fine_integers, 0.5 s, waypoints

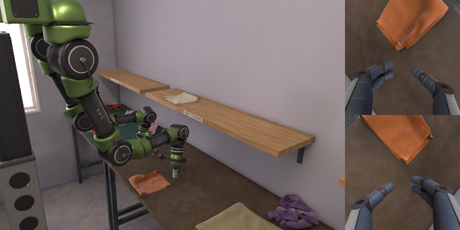R 539 -116 884, 18 31 -93, 60 72 35, 36, tips 0 -27 145, 12 26 146, -12 26 146. L 542 145 883, 17 -31 -94, -60 72 -35, 36, tips 0 27 145, 12 -26 147, -12 -26 147. Base. Camera -126 -1083 1607, 52 79 -33, 83 -55 0
53930,-11592,88378,10162,28535,5465,3594,0,-2712,14514,1152,2555,14624,-1151,2630,14647,54183,14463,88320,-10144,28609,-5447,3583,0,2721,14546,1152,-2582,14705,-1151,-2562,14689,0,0,0

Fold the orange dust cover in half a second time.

53951,-12127,87908,4298,29797,4107,3607,0,-2719,14510,1151,2566,14618,-1151,2641,14641,54146,14984,87915,-4285,29842,-4153,3590,0,2728,14542,1152,-2593,14699,-1151,-2561,14681,-3,4,1
